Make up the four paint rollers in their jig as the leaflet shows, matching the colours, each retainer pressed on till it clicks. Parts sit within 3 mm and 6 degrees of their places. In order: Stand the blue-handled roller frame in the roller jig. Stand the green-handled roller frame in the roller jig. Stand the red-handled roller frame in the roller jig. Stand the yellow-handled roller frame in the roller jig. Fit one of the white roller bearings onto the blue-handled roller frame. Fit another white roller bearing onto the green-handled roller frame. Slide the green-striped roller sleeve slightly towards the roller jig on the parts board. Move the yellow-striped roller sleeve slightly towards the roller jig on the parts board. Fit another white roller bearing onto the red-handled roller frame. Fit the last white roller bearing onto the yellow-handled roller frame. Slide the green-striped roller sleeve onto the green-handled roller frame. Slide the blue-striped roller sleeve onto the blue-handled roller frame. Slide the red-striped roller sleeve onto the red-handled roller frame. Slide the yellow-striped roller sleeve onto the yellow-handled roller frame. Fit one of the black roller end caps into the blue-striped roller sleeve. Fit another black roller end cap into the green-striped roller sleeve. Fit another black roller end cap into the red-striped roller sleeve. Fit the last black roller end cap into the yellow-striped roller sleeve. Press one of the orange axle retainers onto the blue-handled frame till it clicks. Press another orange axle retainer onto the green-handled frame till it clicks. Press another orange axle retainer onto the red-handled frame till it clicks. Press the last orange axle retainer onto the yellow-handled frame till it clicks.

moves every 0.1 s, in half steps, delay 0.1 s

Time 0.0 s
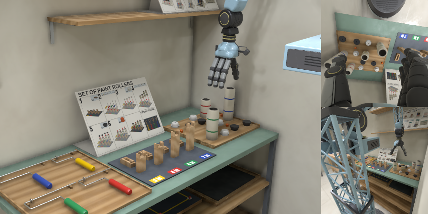C518 R578610688500600500436500423152t500408676i530590678m500590678r470590678e608435652

hold
R495500495t500503500i500497500m500497500r500497500
R485500489t500507500i500493500m500493500r500493500
R480500486t500510500i500490500m500490500r500490500
R481500488t500510499i500490499m500490499r500490499
R488500493t500509499i500490499m500490499r500490499
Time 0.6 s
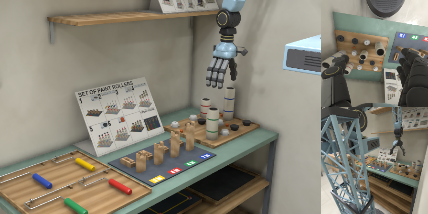C518 R575610686500600500436500423142t500416677i530581679m500581679r470581679e606435651

Rt500508500i500490500m500490500r500490500
Rt500507500i500490500m500490500r500490500
Rt500507500i500489500m500489500r500489500
Rt500507500i500489500m500489500r500489500
Rt500507499i500488500m500488500r500488500 B500500503
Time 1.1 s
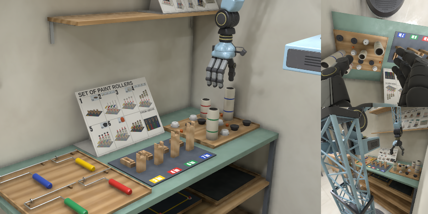C518 R574610685500600500436500423114t500428676i530565678m500565678r470565678e605435650

Rt500508499i500488500m500488500r500488500 B500500510
Rt500509500i500488500m500488500r500488500 B500500521
Rt500509500i500489500m500489500r500489500 B500500533
R497500497t500510500i500489500m500489500r500489500 B500500544
Rt500511500i500489500m500489500r500489500 B500500553
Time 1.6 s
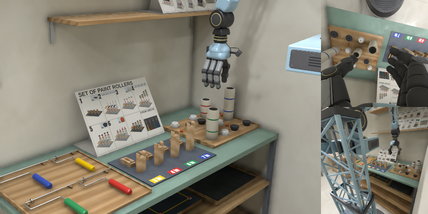C518 R565610678500600500442500418086t500439676i530548678m500548678r470548678e600435647

Rt500511500i500488500m500488500r500488500 B500500560
R500498498t500510500i500488500m500488500r500488500 B500500566
Rt500511500i500490500m500490500r500490500 B500500571
R500500498t500511500i500495500m500495500r500495500 B500500574
Rt500512500i500497500m500497500r500497500 B500500575
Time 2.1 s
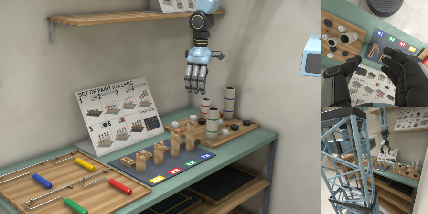C518 R541610650500600500464500407055t500453676i530531678m500531678r470531678e583435629

Rt500512500 B500500573
Rt500502500 B500500570
Rt500508498i500494499m500494499r500494499 B500500565
Rt500502500i500499500m500499500r500499500 B500500559
Rt500505500 B500500550
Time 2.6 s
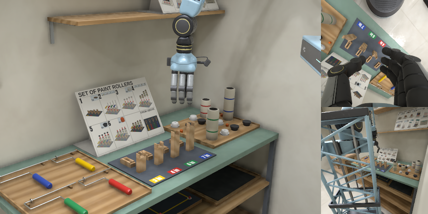C518 R523610614500600500489500401039t500465675i530527678m500527678r470527678e569435604

R500500502t500504500i500499500m500499500r500499500 B500500541
Rt500510497i500496499m500496499r500496499 B500500531
R501500504t500501500i500501500m500501500r500501500 B500500519
B501500508
B508500501
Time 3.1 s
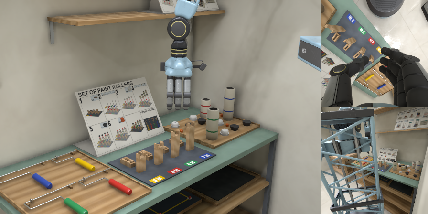C518 R518610596500600500501500400032t500471675i530526677m500526677r470526677e564435590

R500500502 B522500499
B537500499
B548500499
B555500499
B556500499
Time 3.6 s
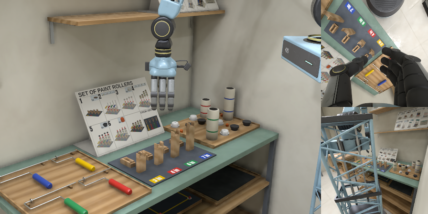C518 R501611597500600500501500400036t500469676i530528678m500528678r470528678e550435590

B552500499
B543500499
B530500500
B515500500
hold
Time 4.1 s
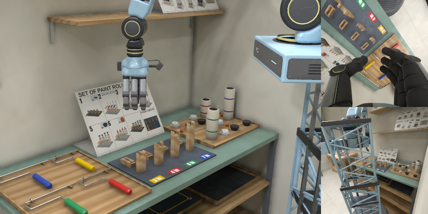C518 R478611597501600500501500400036t500469676i530528678m500528678r470528678e526435590

hold
hold
hold
R484510494500504500500
R470522487500508500500
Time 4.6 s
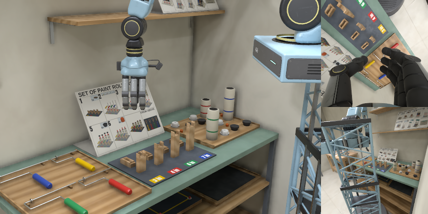C518 R477611597500600500499500400036t500469676i530528678m500528678r470528678e524436590

R448538480500514500500
R430548474498518500500
R423554469498522500500
R423556469499522502500
R420556468499522502500
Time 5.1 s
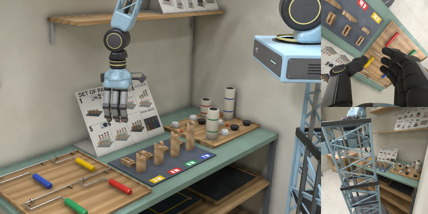C518 R462622590501600499484499401036t500469676i530528678m500528678r470528678e513447586

R420556468499522502500
R419556470500522502500
R421556470500522502500
R420556468499520502500
R420556468499520502500e463580466
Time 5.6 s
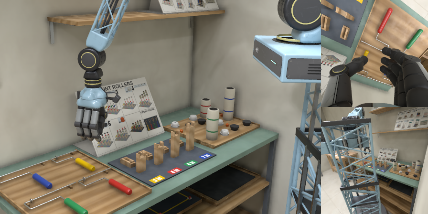C518 R440638581500600498464498407036t500469676i530528678m500528678r470528678e500467578

R419556470499522504500e466582463
R420558468499522504500e469586464
R420558468499522502500
R421556470499522502500
R421556470499522504500
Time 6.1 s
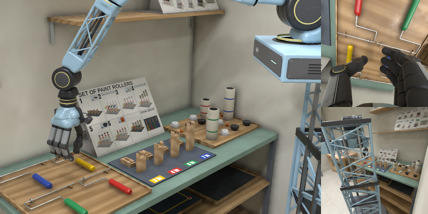C518 R419653573499600496446497416036t500469676i530528678m500528678r470528678e491491569

R423554471499520504500
R432546475499518502500
R445538478499514502500
R462526487501510504500
R478516493501506504500
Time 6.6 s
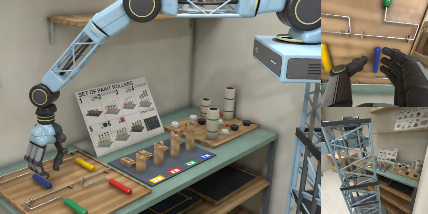C518 R400667565498600496432496426036t500469676i530528678m500528678r470528678e488520562

R489506497
hold
hold
hold
R500500500
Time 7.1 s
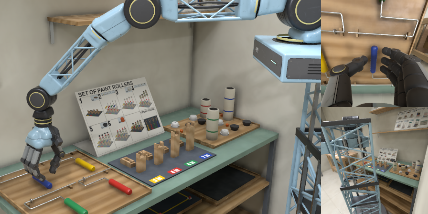C518 R399667565497600496432495427036t500469676i530528678m500528678r470528678e488522562

hold
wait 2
R498512500500502500500
R498528499
R500540498
R498540499
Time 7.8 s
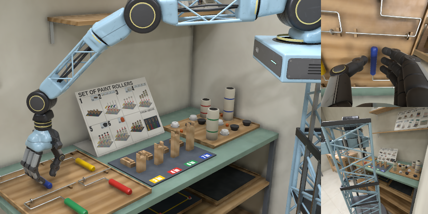C518 R398673565497600496431495428036t500469676i530528678m500528678r470528678e488528562

R500532500
R500522502
hold
R502504500
hold
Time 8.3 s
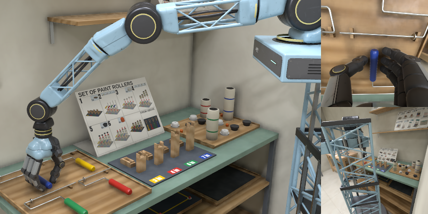C518 R398678565497600496431495428036t500469676i530528678m500528678r470528678e488533562

hold
Rt500501500i500499500m500499500r500499500
Rt500505500i500496500m500496500r500496500
Rt500508500i500492500m500492500r500492500
Rt500511500i500490500m500490500r500490500
Rt500503500i500499500m500499500r500499500
Rt500510497i500495499m500495499r500495499
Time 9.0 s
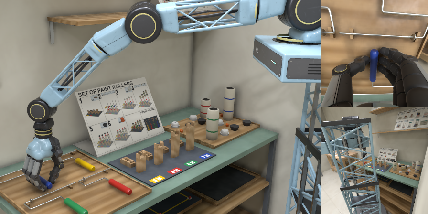C518 R398678565497600496431495428021t500476676i530520678m500521678r470521678e488533562

Rt500517493i500492497m500491497r500492497
Rt500522491i500489496m500488496r500488496
Rt500520491m500488496
Rt500519492i500490497m500488496r500489496
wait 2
R500478502t500518493i500491497r500490497
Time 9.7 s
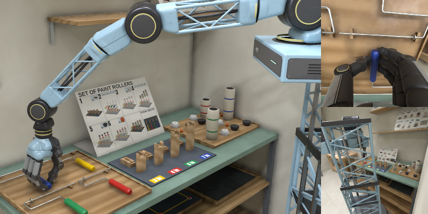C518 R398678565497600496431495428017t500480675i530519677m500520678r470520677e488533562

R502456501t500517493
R514430509503500497500m500489496
R535420516508500492500
R558432529513500487500
R581456538518500481500
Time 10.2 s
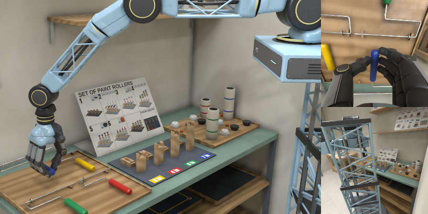C518 R406662568501600501431502427017t500479675i530519677m500520678r470519678e488513560

R591474546522500478500e506452457
R592478548522500478500t500516494m500489497r500491497e507464451
R594478547521502476500
R596478547523502476500
R594480547523500478500
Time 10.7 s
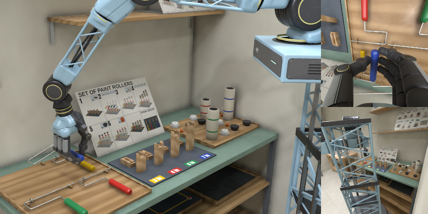C518 R428656580518597517433525430018t500479675i530519677m500520678r470519678e490503551

R594482547523500478500t500516494i500492498
R594480547523500478500t500515494i500493498m500490497
R594480547523500478500
R594480547522500478500r500492497
R594482547522500478500
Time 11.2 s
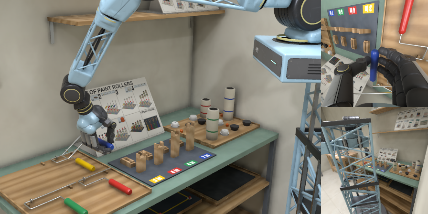C518 R454651593535587536440550437018t500479675i530519678m500520678r470519678e492498541

R594480547523500478500e507518453
R596480547523500478500t500514494m500491496e507524451
R595482545523502478500
R594482547523502478500
R594484549523500478500
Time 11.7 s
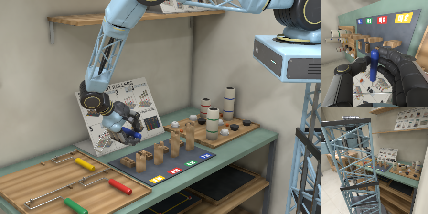C518 R479646606550570551451571449018t500479675i530519678m500520678r470519678e494500531

R594482547523500478500
R596482547522500478500
R594482549522500478500e508550463
R594482549522500478500e508554465
R594482547523500478500
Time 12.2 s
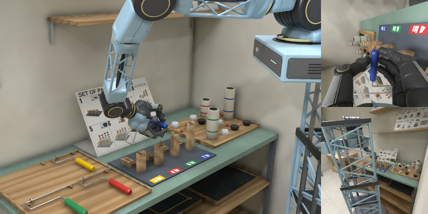C518 R505641620561548562467587465018t500479675i530519678m500520678r470519678e495509523

R596482547524500480500
R594482547522500480500
R594484547522500478500
R594484547522500478500
R594490547522500480500
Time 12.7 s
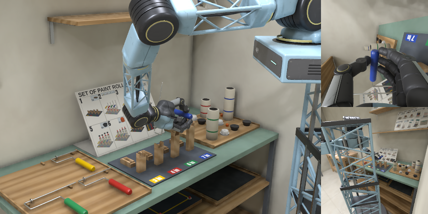C518 R530635633568523569484597483018t500479675i530519678m500520678r470519678e497525517

R589502544520500481500e517598492
R563530532515500486500
R533552517509500494500
R510550506
R502534501
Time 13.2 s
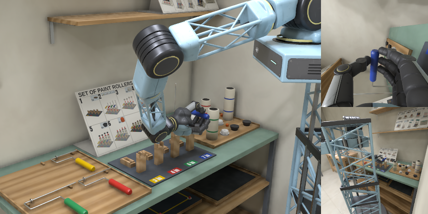C518 R547641641570505571496600497018t500479675i530519678m500520678r470519678e500548517

R502516500
hold
hold
hold
hold
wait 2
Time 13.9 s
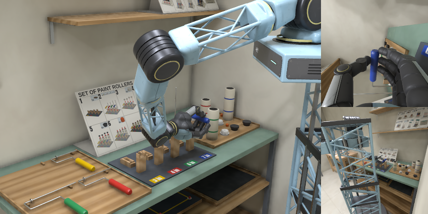C518 R547644641570505571496600496018t500479675i530519678m500520678r470519678e501552518

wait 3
R500502500
R498506499
R497508497498500499500
R499508496
R499510496498500500500
R500512498t500514495i500492497m500490497r500491497
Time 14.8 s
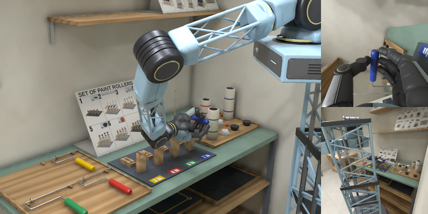C518 R546646641570506571497600495018t500479675i530519678m500520678r470519678e501552519

R500512498498500500500
R500510500
R500510500
R500512500
R499512502
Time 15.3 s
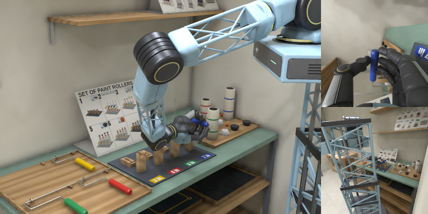C518 R546649640570507571497600494018t500479675i530518677m500520678r470519677e501554520

R497510505
R497510505
R499510502
R498510500
R500510500
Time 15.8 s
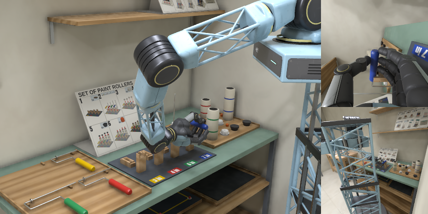C518 R545652641570507571497600494018t500479675i530518677m500520678r470519677e501557522

R500508500
hold
hold
Rt500513496i500493498m500491497r500493498
Rt500506498i500497499m500496499r500497499
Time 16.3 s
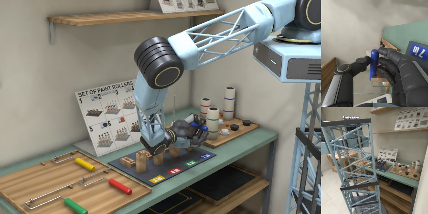C518 R545654641570507571497600494018t500479675i530518677m500520678r470519677e501557522

Rt500500499i500501500m500500501r500499500
Rt500499500m500501500r500501500
Ri500501500
Rt500499500i500501500m500501500r500501500
Rt500499500i500502500m500502500r500501500
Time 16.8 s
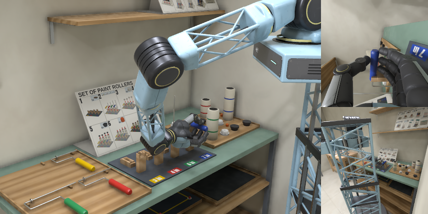C518 R545654641570507571497600494021t500477676i530520678m500521678r470521678e501557522

Rt500495500i500506500m500505500r500506500
Rt500492500i500508500m500507500r500508500
Rt500493500
hold
hold
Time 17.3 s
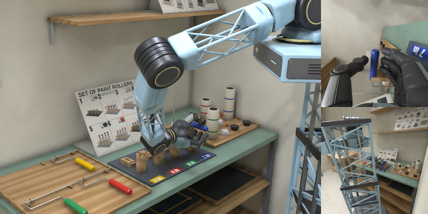C518 R545654641570507571497600494035t500470676i530528678m500528678r470528678e501557522

hold
R498500492
R494498477
R491490463
R490482457
R480470453497500503500
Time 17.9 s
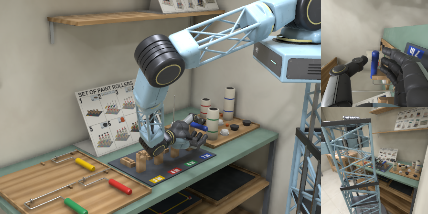C518 R544652636570507571496600494037t500469676i530529678m500529679r470529678e502555519

R467456450492500508500e497422462
R451464442485500514500e494408468
R438490433482502519500
R431508428480502519500
R427512427478500522500
